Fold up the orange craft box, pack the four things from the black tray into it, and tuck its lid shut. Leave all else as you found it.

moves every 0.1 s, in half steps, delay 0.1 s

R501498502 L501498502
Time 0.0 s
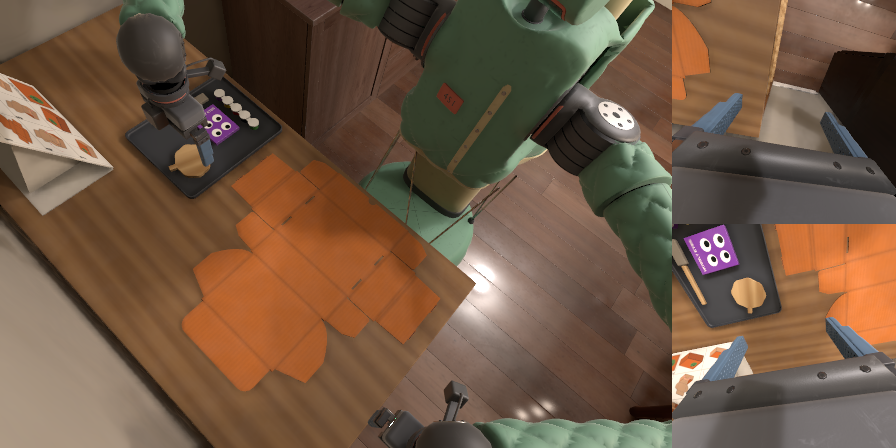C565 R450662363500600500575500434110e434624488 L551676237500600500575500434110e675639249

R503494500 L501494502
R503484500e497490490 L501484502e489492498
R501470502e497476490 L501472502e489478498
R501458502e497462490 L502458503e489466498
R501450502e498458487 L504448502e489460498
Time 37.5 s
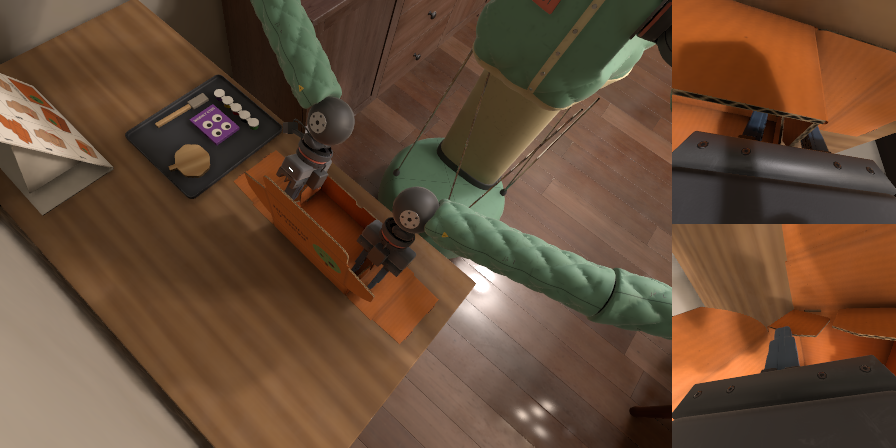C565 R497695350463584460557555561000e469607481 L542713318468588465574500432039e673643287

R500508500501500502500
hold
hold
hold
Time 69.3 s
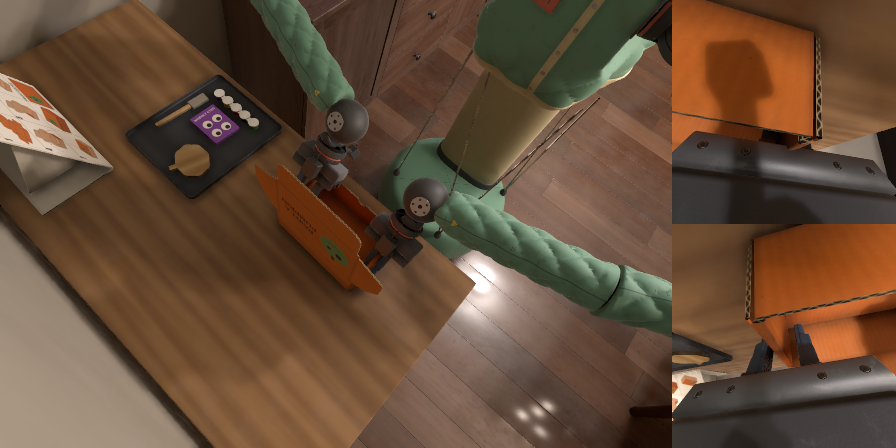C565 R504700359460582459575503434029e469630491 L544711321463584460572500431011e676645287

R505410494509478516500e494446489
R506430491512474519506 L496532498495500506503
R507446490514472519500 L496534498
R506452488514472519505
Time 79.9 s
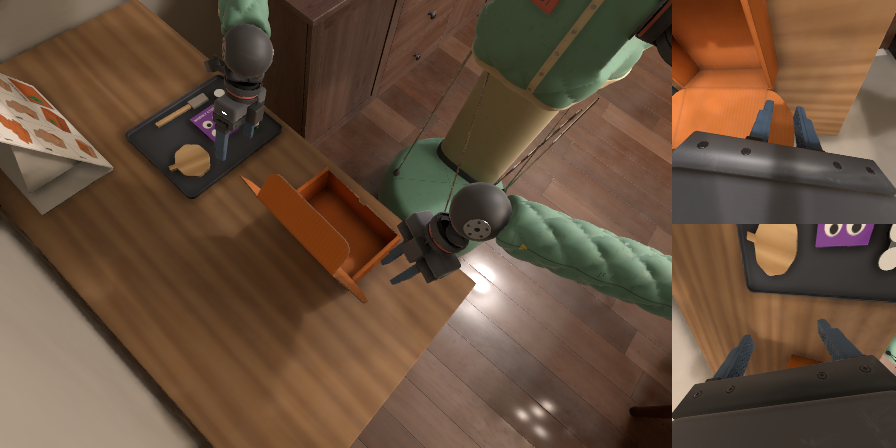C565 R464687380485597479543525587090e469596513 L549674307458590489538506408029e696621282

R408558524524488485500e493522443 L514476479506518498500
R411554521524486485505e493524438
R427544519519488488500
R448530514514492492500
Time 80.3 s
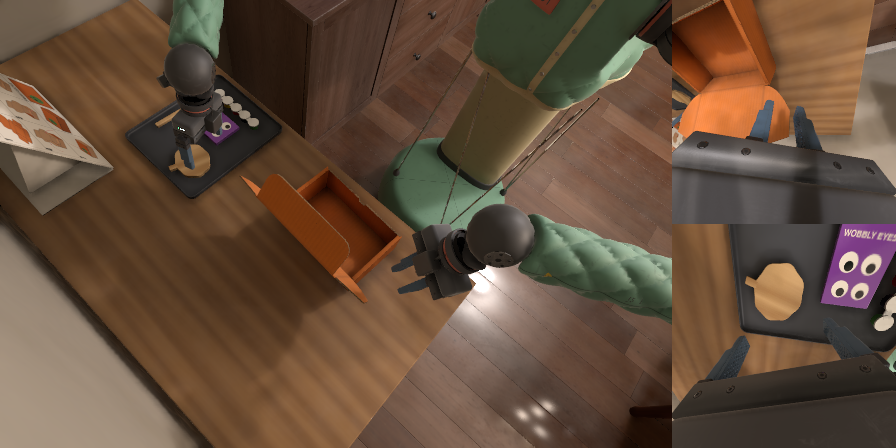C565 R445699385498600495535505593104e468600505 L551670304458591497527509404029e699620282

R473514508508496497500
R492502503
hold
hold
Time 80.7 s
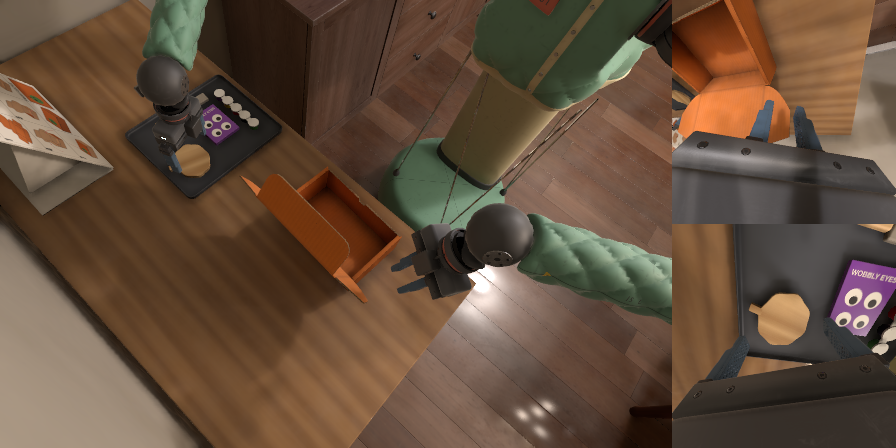C565 R440703386501600500533500594104e468601502 L551670304458591497528509404029e699620282

hold
hold
L504500499
L504500499
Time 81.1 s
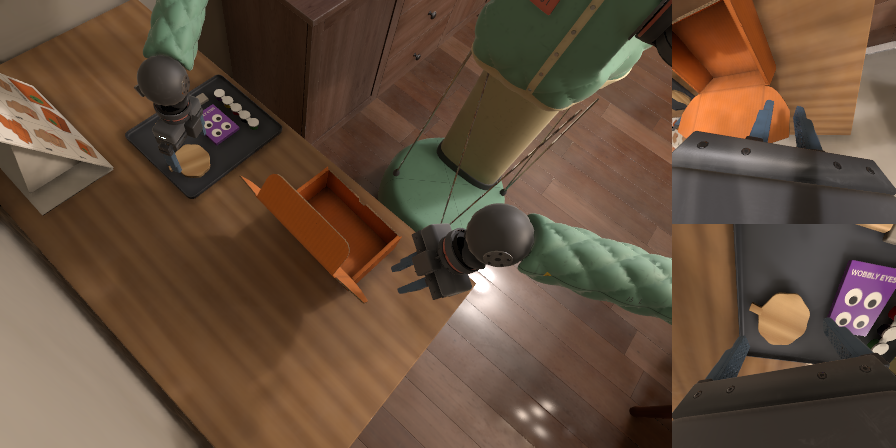C565 R440703386501600500533500594104e468601502 L551671304458591497528509404029e699620282

L504500499
hold
hold
hold
R503518500501500502494
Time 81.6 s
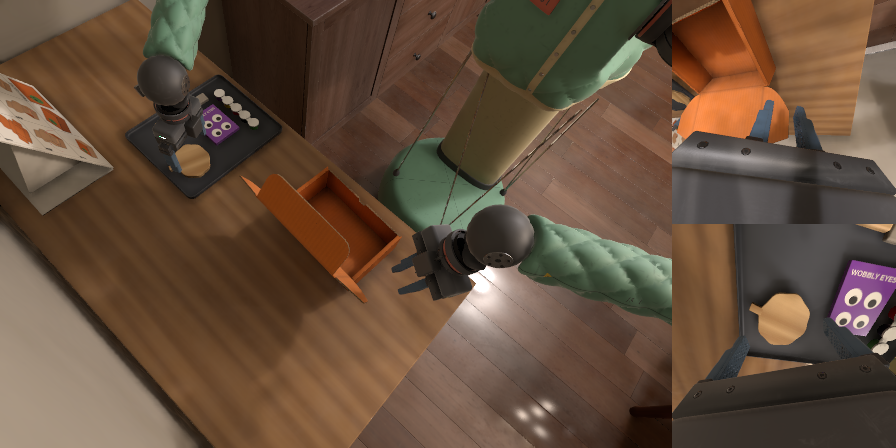C565 R440703386501600500533500594104e468601502 L551671304458591497528509404029e699620282

R502538499
R502546499e498522464
R502536499
R503522500
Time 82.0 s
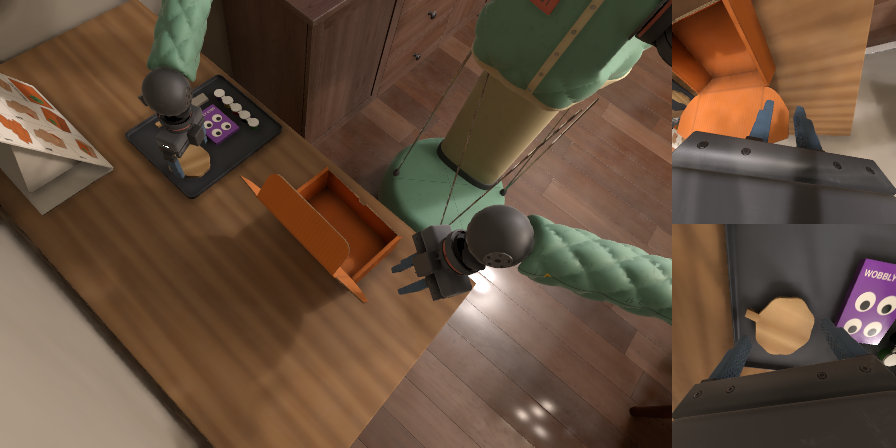C565 R439711386500600500533500594098e468604499 L551671304458591497528509404029e699620282

R504510502
R503502500
hold
hold
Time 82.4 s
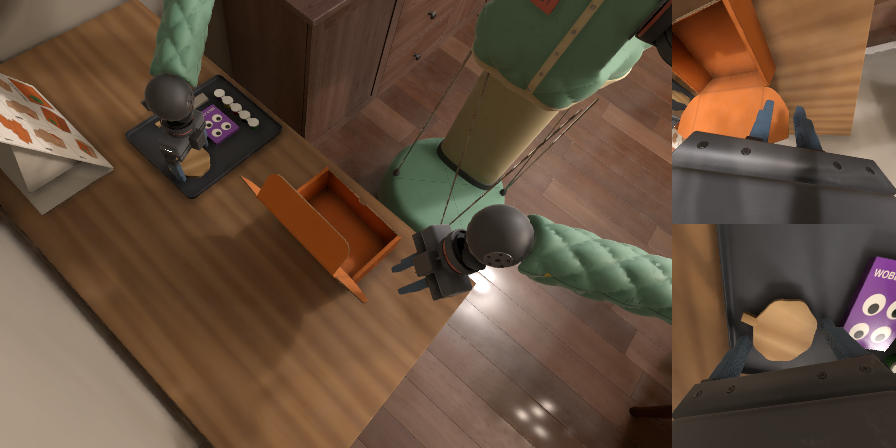C565 R440713386500600500533500594098e468605499 L551671304458591497528509404029e699620282

R503496500500500500481
hold
hold
hold
hold
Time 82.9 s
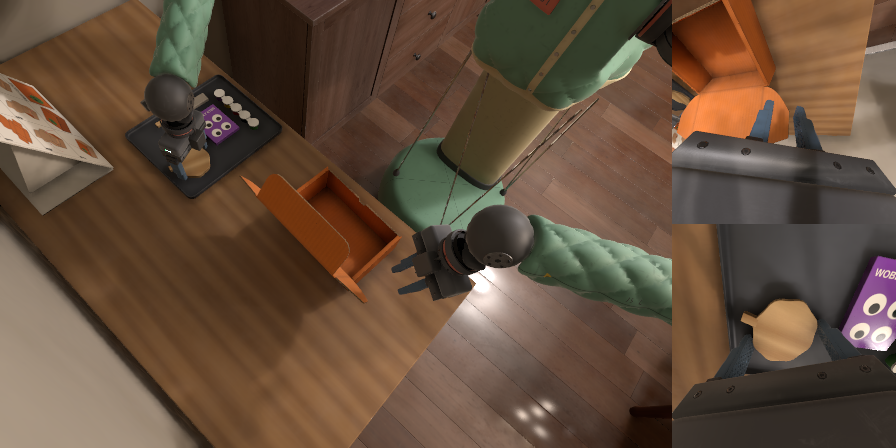C565 R440713386500600500533500594088e468605499 L551671304458591497528509404029e699620282

hold
R506470498
R515444496
R540426493500504500500e502472496
R567428490500508500500
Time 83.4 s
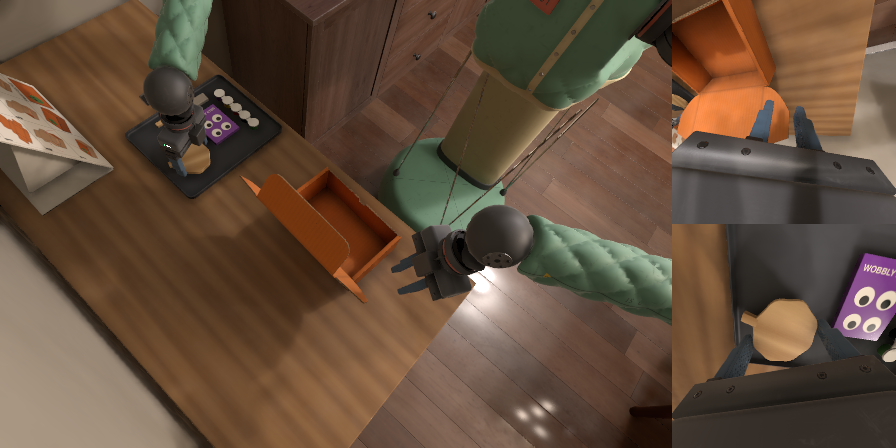C565 R443705385500600500534500594088e468602501 L551671304458591497528509404029e699620282

R593438488500512500500
R606458488500514500500
R609468489502514499500e501484474
R610470488502514499500e501480472
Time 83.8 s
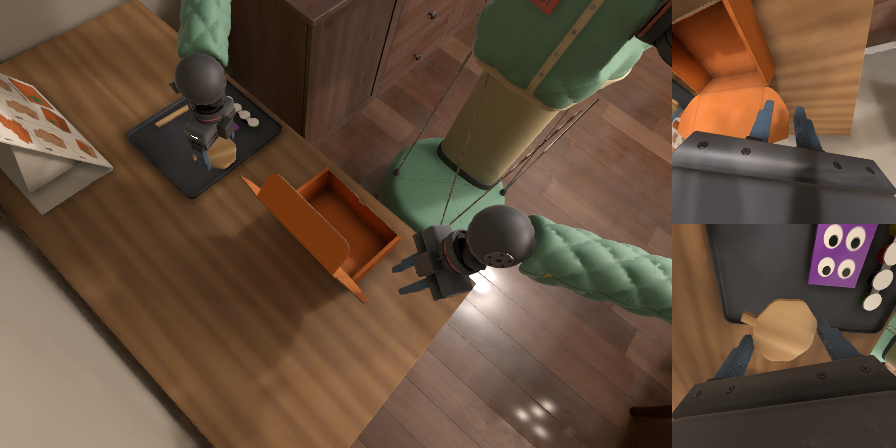C565 R463695382500600500543500590088e468596502 L551671304458591497528509404029e699620282

R610470488502514499500e502480469
R611470485500514500500e501490462
R608474474500514500500e502488449
R606478461500514500500e503486430 L503496500
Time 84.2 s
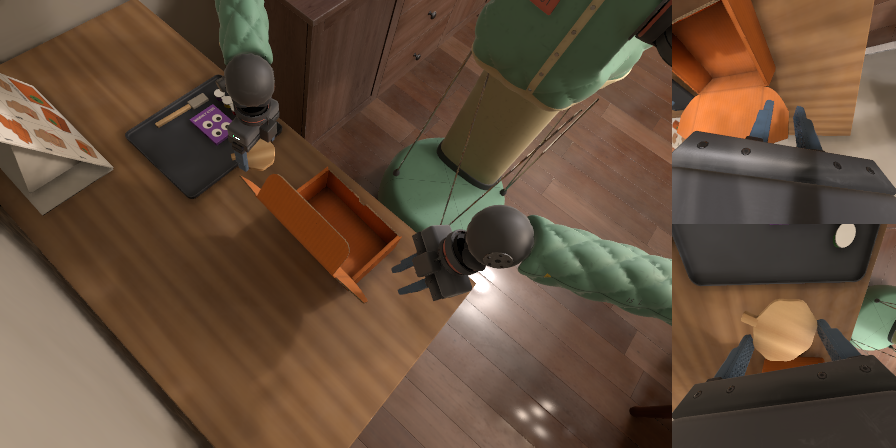C565 R485690379499600500552500586088e469592497 L551671304458591497528509404029e699620282

R598486447502514499500e504494415
R595490437499514498500e509494401
R592496429499516498500
R586496428500514500500
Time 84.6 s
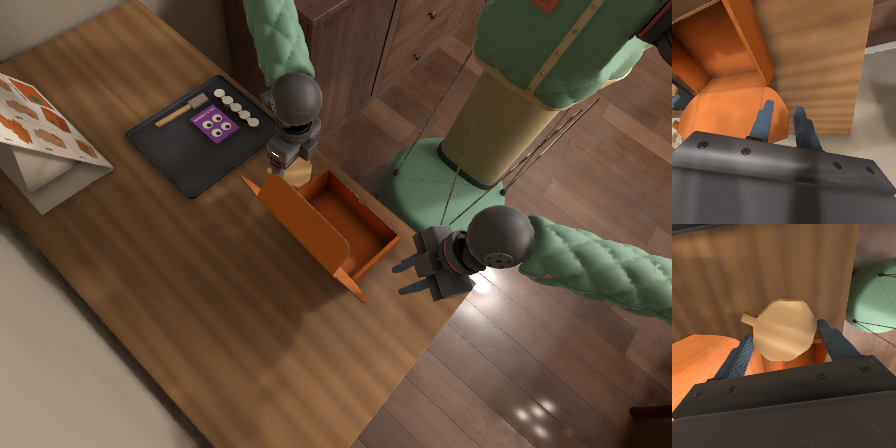C565 R505688366500600500561500579088e471589480 L551671304458591497528509404029e699620282

R585498427500514500500e519504391
R585502427500514500500e525502386
R580514430499514498500e527510392
R569530439499512498500
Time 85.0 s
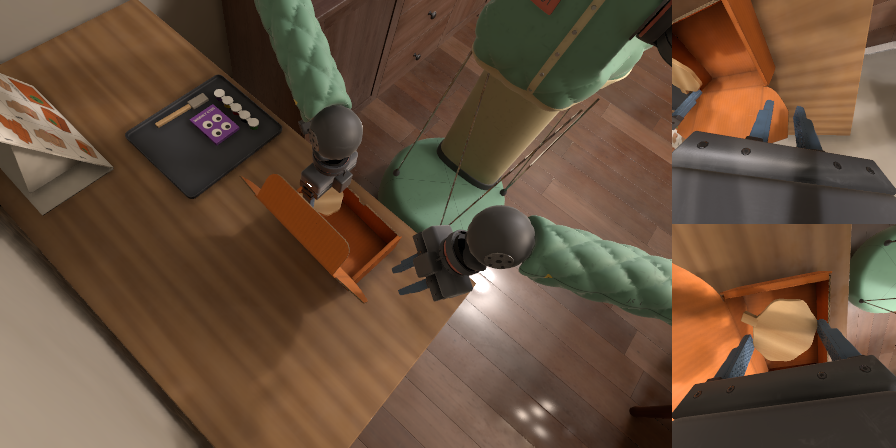C565 R522690351500600501568499573088e475588459 L552671304458591497528509404029e699620282

R543556458498508501500
R520574480
R504582495e505558466
R497576500e504554475
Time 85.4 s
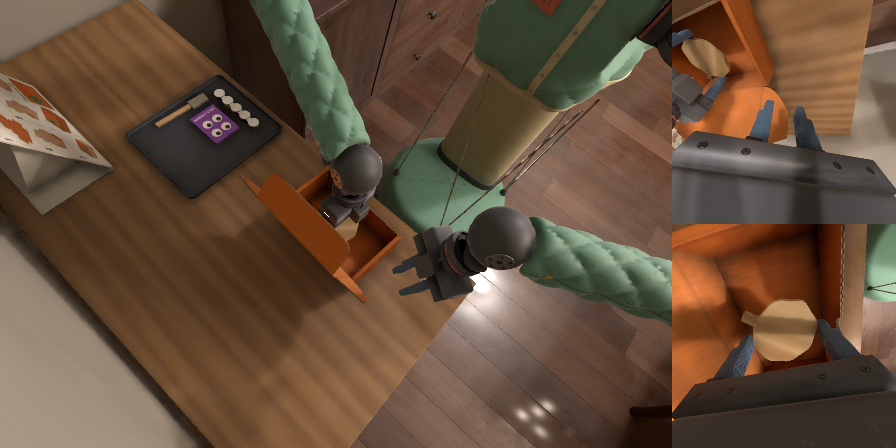C565 R528704344500600501571500570088e477597449 L552671303458591497528510404029e699620282

R498560501e506540475
R500538503500500500510
R501516502500500500505
hold
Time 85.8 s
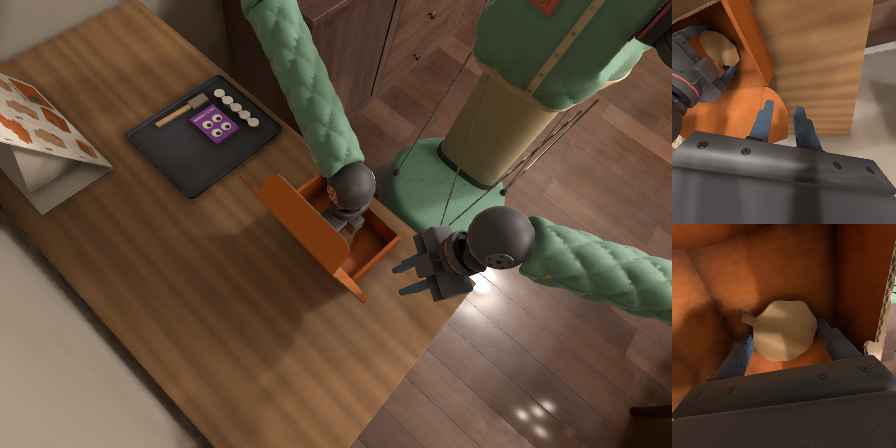C565 R528713344500600501571500570091e478602446 L552671303458591497528510404029e699620282

hold
hold
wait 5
R499496506
R498496507
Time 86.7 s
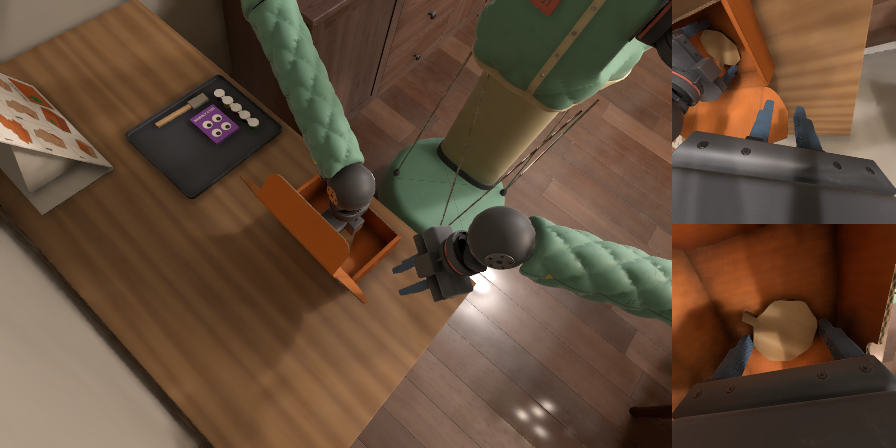C565 R528713344500600501571500570093e478602446 L552671303458591497528510404029e699620282

hold
R500498503
hold
R501494502
R500472503
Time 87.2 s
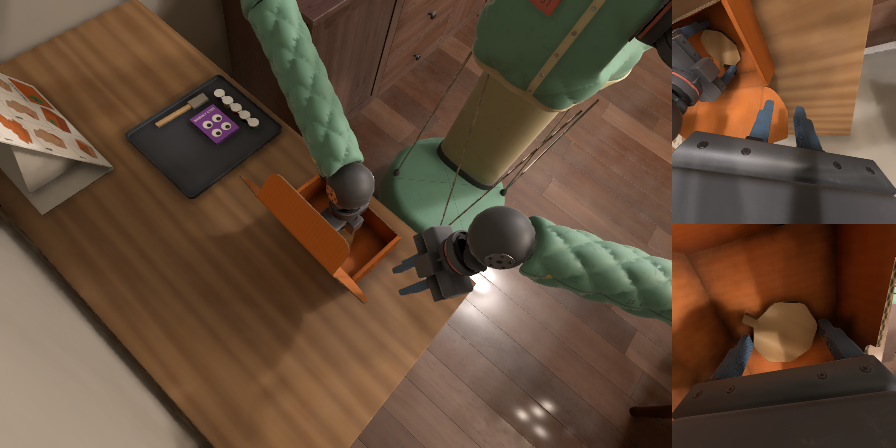C565 R527713344500600501571500570093e478601446 L552671303458591497528510404029e699620282

R500444503
R501416504e498466511
R499400508e497454520
R478404527e491456539
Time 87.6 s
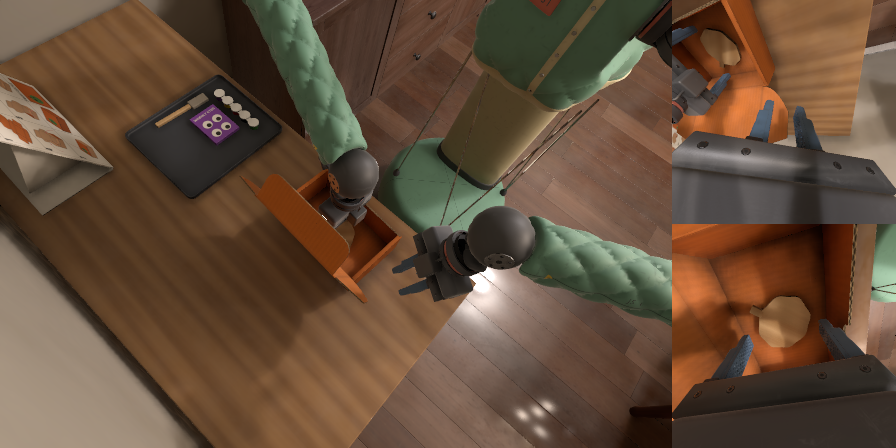C565 R527698345500600500571500570093e477593451 L552671304458591497528510404029e699619282

R456426548e484472562
R435458563499498498500e479488578
R425484573499498498497
R417496579500498500500
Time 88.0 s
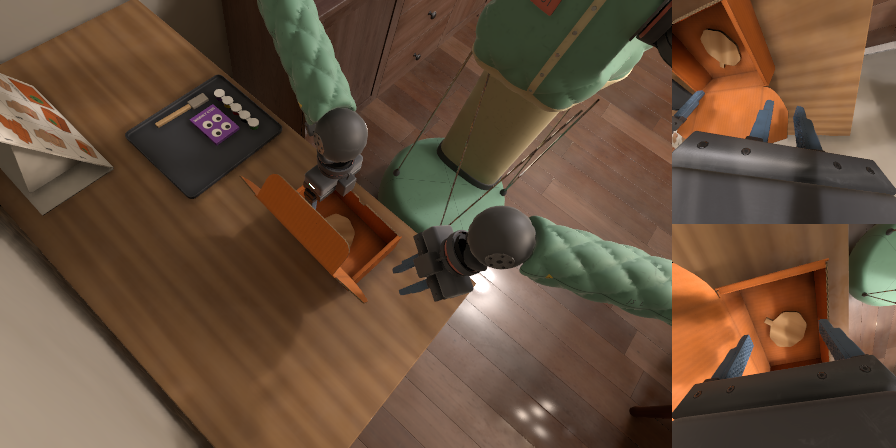C565 R515688356500600500570500571093e473588468 L552671304458591497528510404029e699620282

R421500581e482514586
R420502580501498502500e487508582
R420502580e489512583
R422506576500498500500e491522579
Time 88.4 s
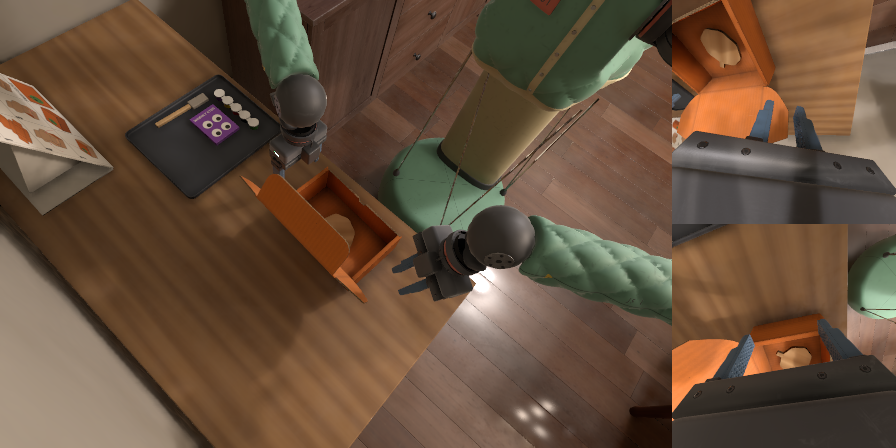C565 R499689373500600500569500572090e470590489 L552671304458591497528509404029e699620282

R419510575500498500497e495522576
R415516573e497522570
R418518571501498502500e499522563
R420520570e501522554
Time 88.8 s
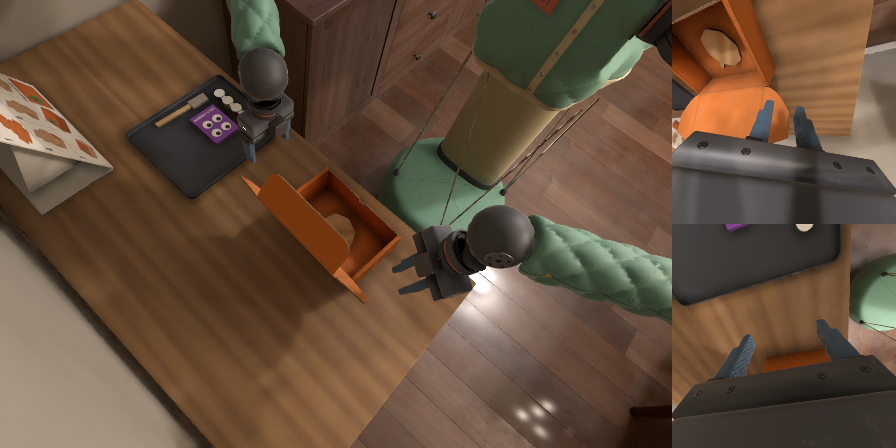C565 R481692388500600500568500573087e469593507 L551671304458591497528509404029e699620282

R418522571500498500500e503522558
R417522569500498500500e504520552
R419522568500498500497
R419522568501498502500
